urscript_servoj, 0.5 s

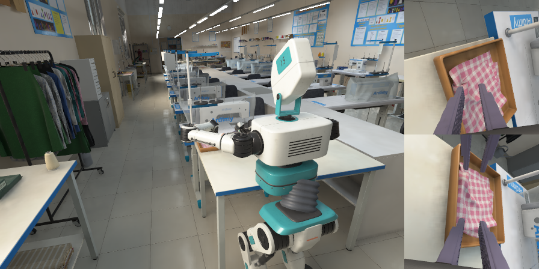R joints 73 18 -81 88 -145 55 -8, 649 42 83, 70 36 -62, 71 -19 68, 27. L joints 89 40 -100 89 -124 50 141, 681 183 76, 67 -12 -74, 71 -19 67, 28. Torso joints 270. Base. Camera -758 658 743, 89 -26 -37, -30 -95 -5
servoj([1.2682, 0.3217, -1.4206, 1.5308, -2.5306, 0.9613, -0.1398]) # right
rq_move(202) # right
servoj([1.5608, 0.6946, -1.7394, 1.5505, -2.1660, 0.8678, 2.4546]) # left
rq_move(200) # left
set_torso([0.270])
set_base([0.000, 0.000, 0.0000])

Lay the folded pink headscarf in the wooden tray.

servoj([1.3475, 0.4117, -1.3669, 1.7003, -2.4258, 1.0876, -0.1485]) # right
servoj([1.6567, 0.7627, -1.6764, 1.6725, -2.0775, 0.9966, 2.4210]) # left
